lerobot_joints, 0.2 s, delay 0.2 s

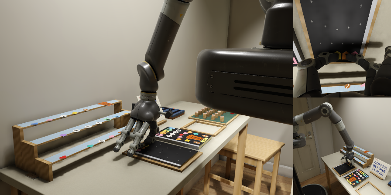R joints 31 64 11 92 -20 30 -122, 585 -188 18, 1 9 -100, -17 98 8, 20, tips 0 -22 156, 30 124 157, 0 21 160, -30 123 158. Torso joints 910. Base. Camera -62 492 399, 67 -71 -21, -73 -69 2
{"j1.pos": 30.8, "j2.pos": 64.0, "j3.pos": 11.3, "j4.pos": 92.1, "j5.pos": -19.8, "j6.pos": 30.5, "j7.pos": -122.2, "grip.pos": 13, "thumb_x.pos": 0.0, "thumb_y.pos": -22.1, "thumb_z.pos": 156.0, "index_x.pos": 30.3, "index_y.pos": 124.0, "index_z.pos": 157.2, "middle_x.pos": 0.0, "middle_y.pos": 21.2, "middle_z.pos": 160.5, "ring_x.pos": -30.3, "ring_y.pos": 123.1, "ring_z.pos": 158.5, "t1.pos": 909.5, "forward.pos": 0.0, "left.pos": 0.0, "turn_left.pos": 0.0}

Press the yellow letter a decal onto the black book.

{"j1.pos": 30.9, "j2.pos": 64.1, "j3.pos": 11.5, "j4.pos": 92.1, "j5.pos": -19.8, "j6.pos": 30.7, "j7.pos": -122.4, "grip.pos": 14, "thumb_x.pos": 0.0, "thumb_y.pos": -23.7, "thumb_z.pos": 158.8, "index_x.pos": 30.3, "index_y.pos": 124.2, "index_z.pos": 157.3, "middle_x.pos": 0.0, "middle_y.pos": 21.1, "middle_z.pos": 160.4, "ring_x.pos": -30.3, "ring_y.pos": 125.4, "ring_z.pos": 156.6, "t1.pos": 909.2, "forward.pos": 0.1, "left.pos": 0.0, "turn_left.pos": 0.0}
